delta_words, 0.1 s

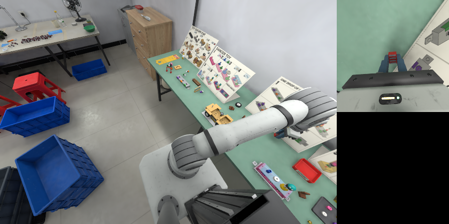R 734 707 292, 1 100 0, 44 -1 90, 21. Base. Camera 757, 0 83 56, 100 0 0

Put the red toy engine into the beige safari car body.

R left 28 up 53 away 9 cw 4 close 21 B500500500
